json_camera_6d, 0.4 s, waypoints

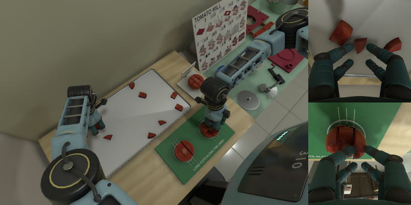R 270 88 670, 33 59 73, 66 -70 27, 15, tips 19 -14 131, 19 17 131, -19 11 130, -19 -12 130. L -267 111 688, -11 61 78, 79 53 -31, 24, tips 18 20 131, 19 -20 131, -19 -21 131, -19 21 131. Base. Camera 1554, 2 -43 -90
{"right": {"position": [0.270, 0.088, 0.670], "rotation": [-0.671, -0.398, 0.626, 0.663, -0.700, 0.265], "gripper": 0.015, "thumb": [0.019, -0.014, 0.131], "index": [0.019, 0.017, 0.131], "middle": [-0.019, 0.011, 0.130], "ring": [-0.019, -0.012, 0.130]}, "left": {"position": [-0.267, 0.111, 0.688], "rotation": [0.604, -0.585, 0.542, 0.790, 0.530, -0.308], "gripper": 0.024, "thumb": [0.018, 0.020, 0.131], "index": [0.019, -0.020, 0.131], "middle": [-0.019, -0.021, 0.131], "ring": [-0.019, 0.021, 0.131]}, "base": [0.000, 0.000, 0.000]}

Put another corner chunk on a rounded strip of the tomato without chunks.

{"right": {"position": [0.270, 0.089, 0.672], "rotation": [-0.677, -0.395, 0.622, 0.657, -0.705, 0.268], "gripper": 0.001, "thumb": [0.019, -0.011, 0.130], "index": [0.019, 0.010, 0.129], "middle": [-0.019, 0.011, 0.130], "ring": [-0.019, -0.013, 0.130]}, "left": {"position": [-0.266, 0.113, 0.690], "rotation": [0.603, -0.585, 0.542, 0.790, 0.531, -0.306], "gripper": 0.024, "thumb": [0.018, 0.020, 0.131], "index": [0.019, -0.020, 0.131], "middle": [-0.019, -0.021, 0.131], "ring": [-0.019, 0.021, 0.131]}, "base": [0.000, 0.000, -0.001]}
